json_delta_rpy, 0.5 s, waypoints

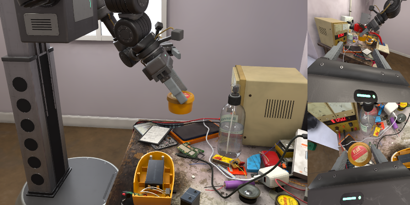R 525 -404 145, 60 1 -80, 2 -100 0, 71. L 456 -133 177, 36 -93 -5, -93 -36 -5, 90. Camera 538 -1134 412, -11 92 -38, 99 12 0

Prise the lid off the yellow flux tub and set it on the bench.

{"right": {"position": {"x": -20.5, "y": 89.6, "z": -7.2}, "rotation": {"roll": 0.3, "pitch": 0.1, "yaw": 13.4}, "grip": 0.55}, "left": {"position": {"x": 15.1, "y": -93.4, "z": -58.5}, "rotation": {"roll": -1.0, "pitch": 2.3, "yaw": 1.6}}}
